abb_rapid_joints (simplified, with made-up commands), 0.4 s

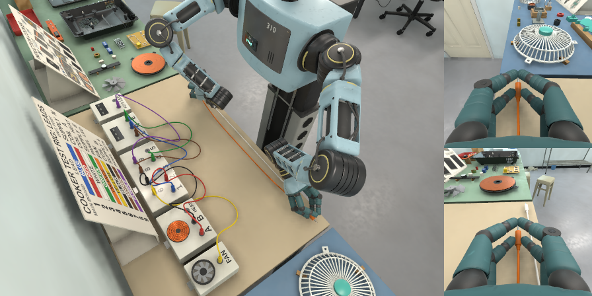R joints 72 12 -143 114 78 -108 -58, 194 -284 54, -1 -90 -43, -100 1 0, 0, tips 18 -7 131, 19 6 131, -19 12 132, -19 -11 132. L joints 73 49 -147 127 -136 109 108, 177 414 56, -2 87 -49, 100 3 0, 0, tips 19 6 131, 19 -7 131, -19 -11 132, -19 12 132. Torso joints 786. Base. Camera 664 572 912, -36 -48 -80, -83 55 4
T_ROB_R: MoveAbsJ [72.1,12.3,-142.7,114.3,77.5,-107.8,-58.0], v10, fine, tool0;
T_ROB_R: g_MoveTo 0.0;
T_ROB_R: Set_thumb [18.5,-6.6,130.7];
T_ROB_R: Set_index [18.6,5.6,130.9];
T_ROB_R: Set_middle [-18.6,11.8,132.1];
T_ROB_R: Set_ring [-18.6,-11.4,132.1];
T_ROB_L: MoveAbsJ [72.5,49.0,-147.5,126.8,-135.8,109.5,107.8], v10, fine, tool0;
T_ROB_L: g_MoveTo 0.0;
T_ROB_L: Set_thumb [18.8,6.0,130.6];
T_ROB_L: Set_index [18.6,-6.6,130.7];
T_ROB_L: Set_middle [-18.6,-10.9,131.9];
T_ROB_L: Set_ring [-18.6,12.0,132.0];
Set_torso [785.7];
Set_base [0.0,0.0,0.0];

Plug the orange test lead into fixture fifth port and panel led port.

T_ROB_R: MoveAbsJ [73.3,12.8,-142.1,116.1,78.5,-108.7,-57.5], v30, fine, tool0;
T_ROB_R: Set_thumb [18.5,-2.3,129.0];
T_ROB_R: Set_index [18.6,-1.0,128.3];
T_ROB_R: Set_middle [-18.6,2.1,128.6];
T_ROB_R: Set_ring [-18.6,-2.0,128.7];
T_ROB_L: MoveAbsJ [73.2,50.6,-146.8,128.7,-136.1,111.3,107.2], v30, fine, tool0;
T_ROB_L: g_MoveTo 0.4;
T_ROB_L: Set_thumb [18.9,3.2,129.4];
T_ROB_L: Set_index [18.6,-1.7,128.6];
T_ROB_L: Set_middle [-18.6,-2.2,128.6];
T_ROB_L: Set_ring [-18.6,1.8,128.1];
Set_base [0.0,-0.1,0.0];
